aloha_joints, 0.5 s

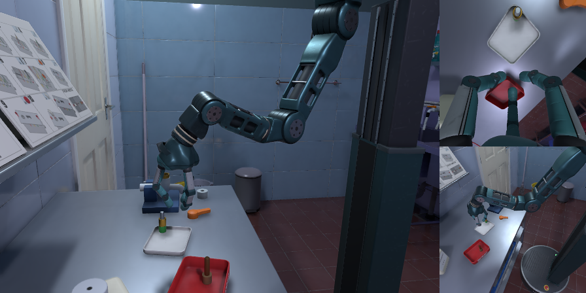R joints -33 26 86 -17 -76 -154, 517 242 145, 0 0 -100, -100 -10 0, 29, tips 0 -23 152, 20 11 152, -20 11 152. Torso joints 769. Base. Camera 438 945 458, -3 -97 -24, -100 2 1
[-0.569, 0.447, 1.503, -0.303, -1.321, -2.690, 0.19, 0.000, -0.023, 0.152, 0.020, 0.011, 0.152, -0.020, 0.011, 0.152, 0.769, 0.000, 0.000, 0.000]

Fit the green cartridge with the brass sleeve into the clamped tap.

[-0.359, 0.471, 1.403, -0.274, -1.225, -2.730, 0.20, 0.000, -0.023, 0.152, 0.020, 0.012, 0.152, -0.020, 0.011, 0.152, 0.769, 0.000, 0.000, 0.000]
